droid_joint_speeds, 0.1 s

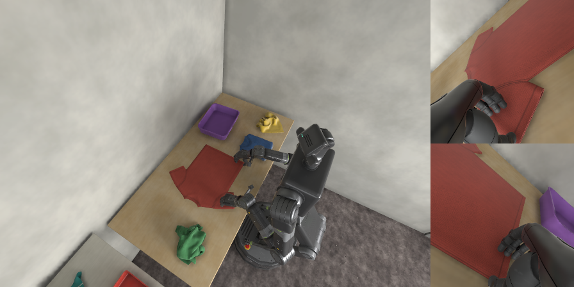R joints -3 15 -23 122 -5 -79 28, 365 -147 26, 0 0 -100, 100 0 0, 42, tips 15 18 124, 21 75 125, 4 76 126, -12 76 122, -27 78 109. L joints -20 13 -19 133 -10 -75 24, 288 156 25, 0 0 -100, -100 0 0, 42, tips 15 -18 124, 21 -75 125, 4 -75 126, -12 -76 122, -28 -78 109. Torso joints 345. Base. Camera 90 674 1383, 30 -52 -80, -86 -51 0

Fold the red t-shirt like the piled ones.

[-0.04, -0.01, -0.02, -0.10, -0.04, 0.12, 0.02, 0.57, 0.000, 0.000, 0.000, 0.000, 0.000, 0.000, 0.000, 0.000, 0.000, 0.000, 0.000, 0.000, 0.000, 0.000, 0.000, 0.00, -0.01, 0.00, -0.10, -0.01, 0.10, 0.02, 0.57, 0.000, 0.000, 0.000, 0.000, 0.000, 0.000, 0.000, 0.000, 0.000, 0.000, 0.000, 0.000, 0.000, 0.000, 0.000, 0.000, 0.000, 0.000, 0.00]
